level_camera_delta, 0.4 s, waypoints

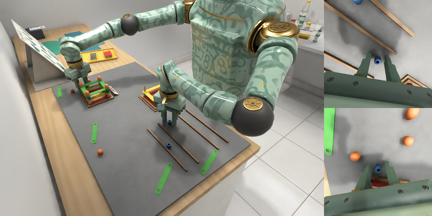R -402 523 814, 0 100 0, 53 0 85, 33. L 17 522 561, 0 100 0, -84 0 54, 33. Base. Camera 550, -1 63 78, 100 2 0

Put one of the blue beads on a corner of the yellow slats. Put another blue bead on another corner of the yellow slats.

R500500501500500500476 L500500500500500500476 B500500500
